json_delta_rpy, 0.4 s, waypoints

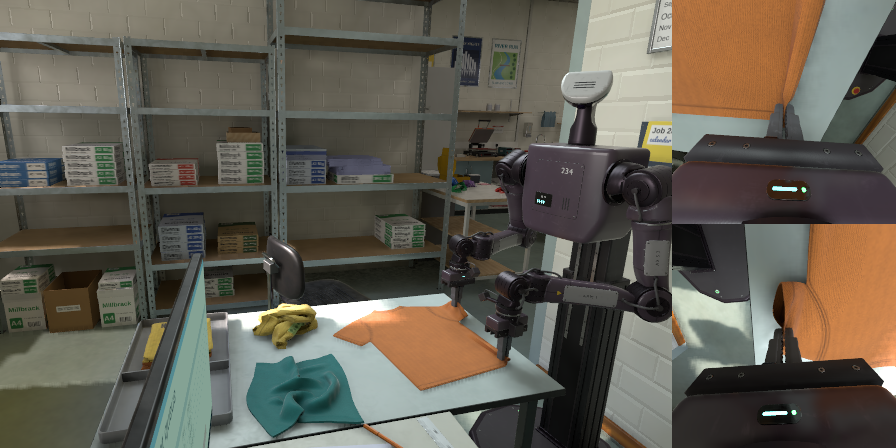R 288 -208 42, 1 1 -100, 100 1 1, 3. L 360 91 23, 0 0 -100, -100 -1 0, 4. Base. Camera 1225 889 662, -39 -89 -24, -92 39 2

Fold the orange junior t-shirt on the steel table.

{"right": {"position": {"x": 37.5, "y": 1.0, "z": 41.9}, "rotation": {"roll": 0.1, "pitch": 0.2, "yaw": 0.0}}, "left": {"position": {"x": 11.6, "y": -0.4, "z": 13.8}, "rotation": {"roll": -0.2, "pitch": 0.6, "yaw": 0.0}, "grip": 0.04}, "base": {"forward": 0.1, "left": 0.2, "turn_left": 0.0}}
